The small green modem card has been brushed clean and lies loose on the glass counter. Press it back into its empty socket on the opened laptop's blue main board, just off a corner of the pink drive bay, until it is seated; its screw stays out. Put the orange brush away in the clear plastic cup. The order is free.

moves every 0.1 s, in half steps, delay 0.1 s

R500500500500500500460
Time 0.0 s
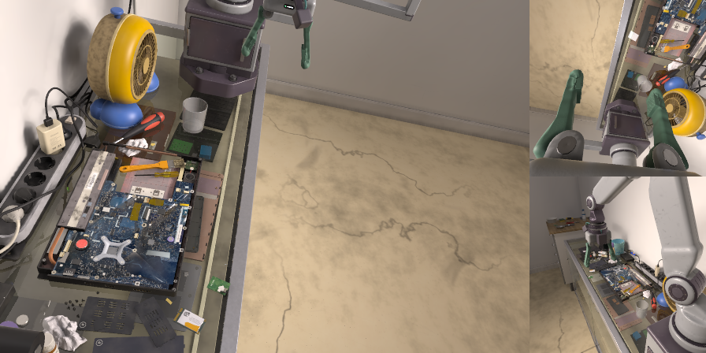C545 R525604436500600500400500505100

R498504493499494501460
R498512482496482502460
R497520470495472503460
R495524463492466506460
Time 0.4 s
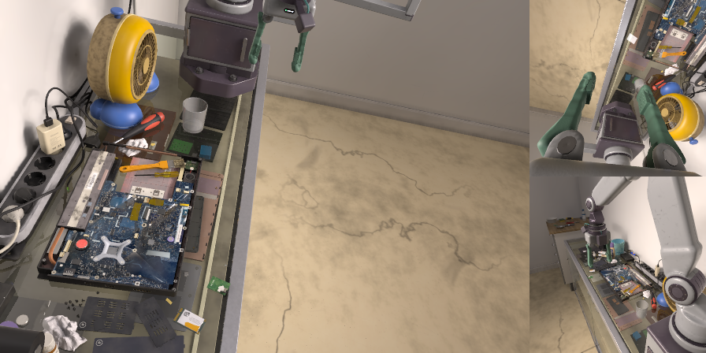C545 R525606433499600498400499493047

R496526459490462505479
R496526459490462505500
R494524459490462505500
R495524461490462505500
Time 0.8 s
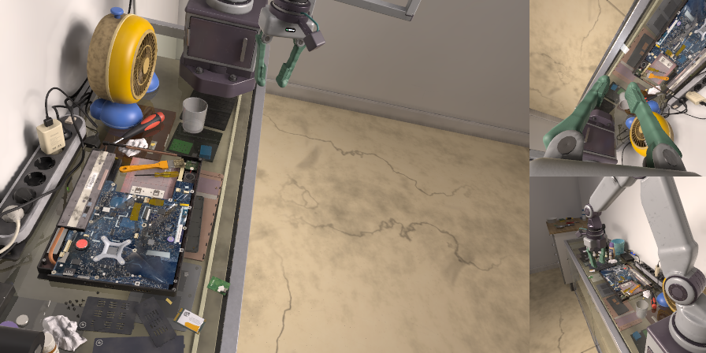C545 R524612424497600491406494466027

R495526461492462506500
R496526459492462506500
R496526459490462505500
R496526459490462505500
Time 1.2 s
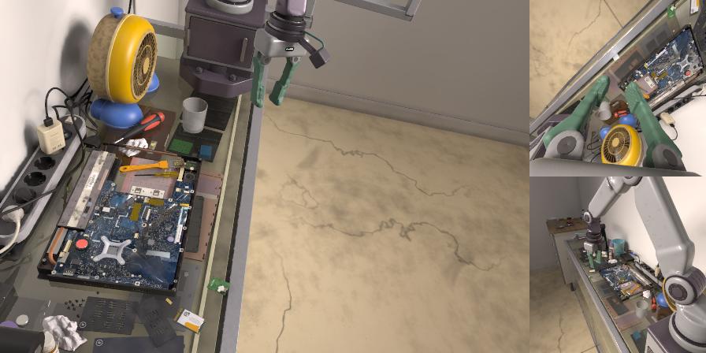C545 R523617416497599485418489444027

R495524461490462505500
R497524462490462505500
R498526460490462505500
R498526460490462505500
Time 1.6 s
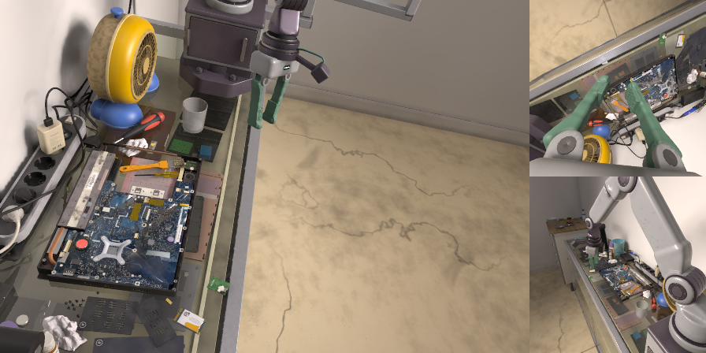C545 R522622408499597477437482424027

R496524459489462506500
R496524459489462506500
R495526461492464509500
R495526461491466513500
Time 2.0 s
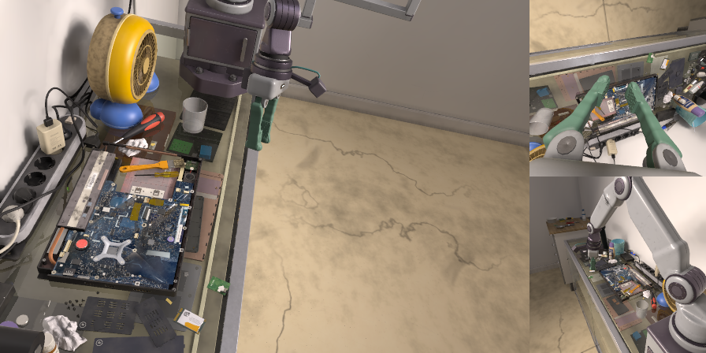C545 R522629398502595470465473410027

R495524461489464515500
R495524461491464516500
R495524461490466518500
R496526459488466516500
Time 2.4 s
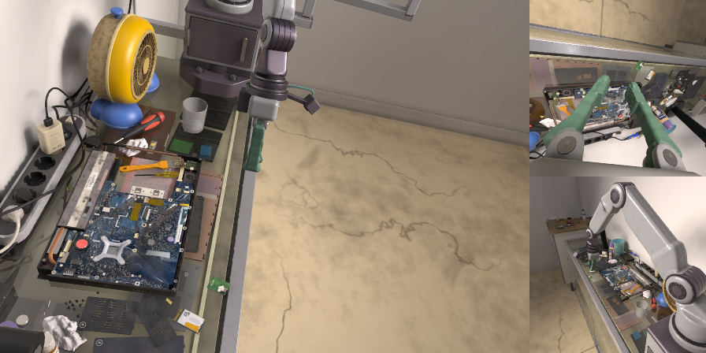C545 R521634390500593464493464407027

R496526459489466515500
R495524461491466516500
R495524461490466518500
R495524461490466518500
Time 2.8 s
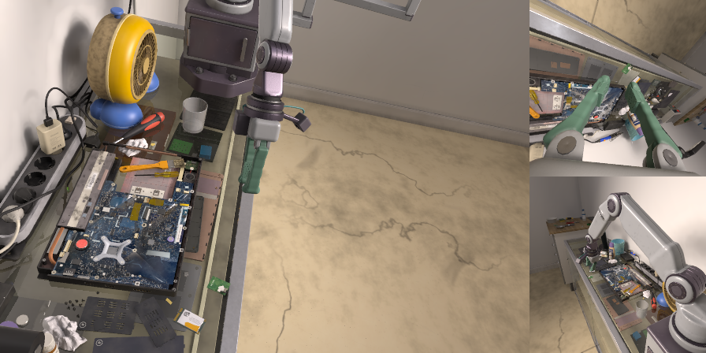C545 R520640381499590457522458412027

R496524459489466515500
R496524459489466515500
R497526462491466516500
R497528462490464518500
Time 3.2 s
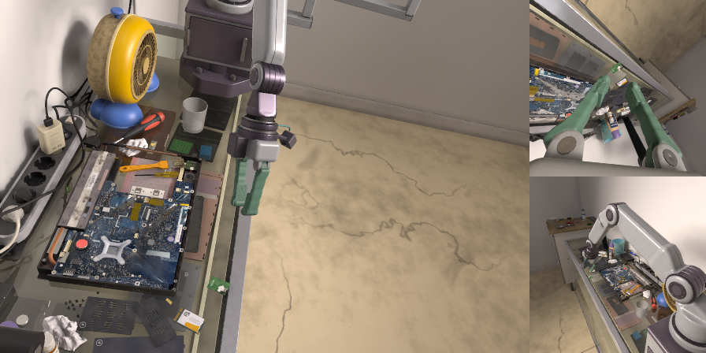C545 R519645373501587450548456424027

R497528462488464516500
R497528465489466515500
R497530465491468516500
R497536462491468519500
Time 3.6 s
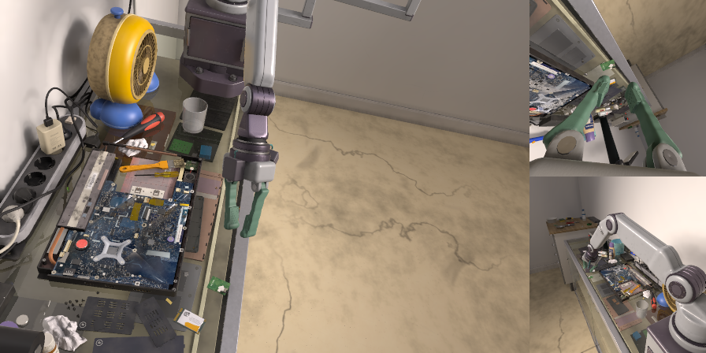C545 R519652365504583445570458443027

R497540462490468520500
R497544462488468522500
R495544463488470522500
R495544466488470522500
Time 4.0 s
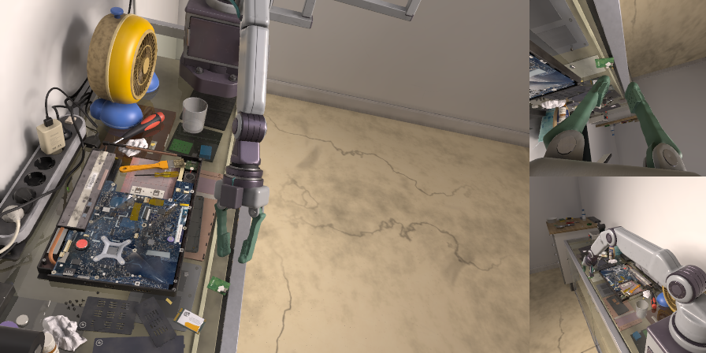C545 R518661357505579439587467464027

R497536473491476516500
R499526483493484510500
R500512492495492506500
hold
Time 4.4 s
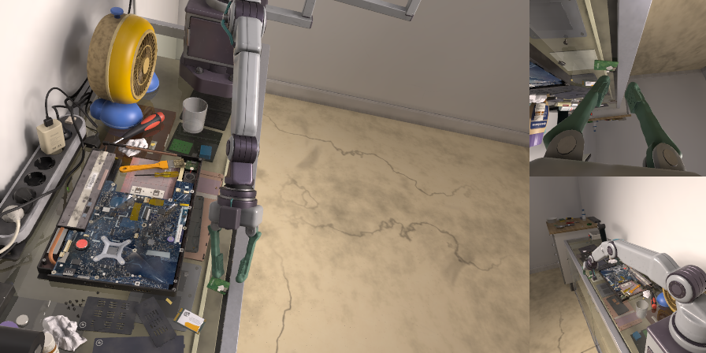C545 R518667353506576436594474478027

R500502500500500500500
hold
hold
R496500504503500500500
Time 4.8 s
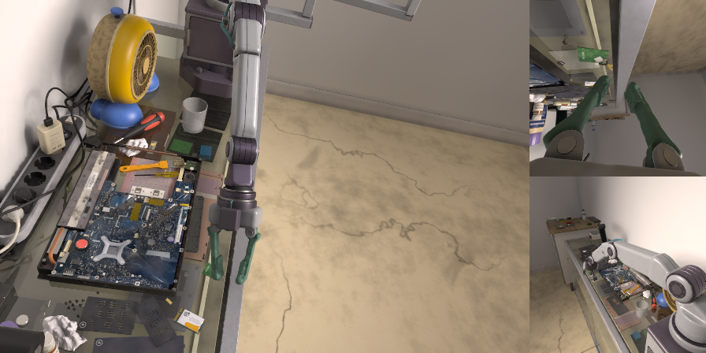C545 R518667353506576436594474478027

R492502509507502501500
R488504516514502502500
R484506524520502502500
R483506525518502500500
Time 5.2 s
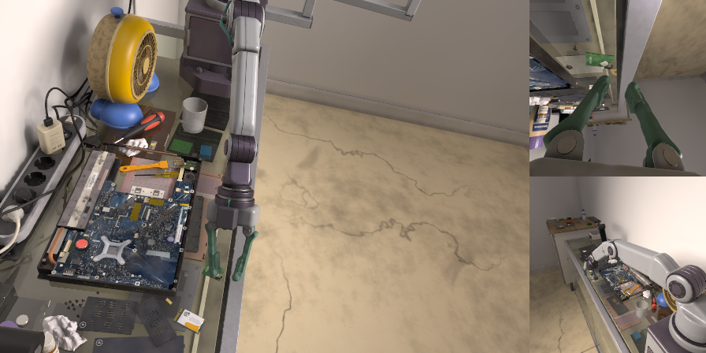C545 R515668356504582443594478474027

R487508521514502502500
R492506512510502501500
R496504504
hold
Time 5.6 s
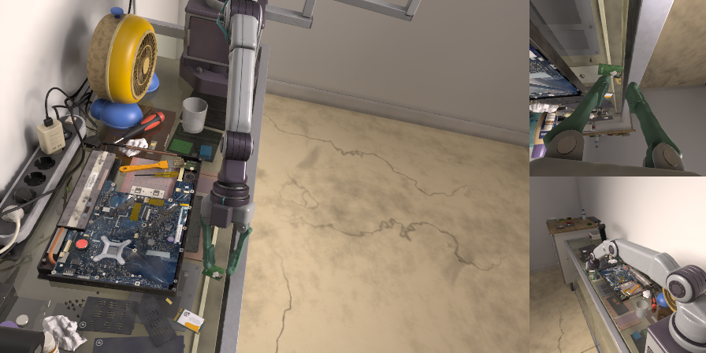C545 R513669359503586449594480471027

hold
hold
R501502501499498501500
R501504501500496503500
R501506501500496503500
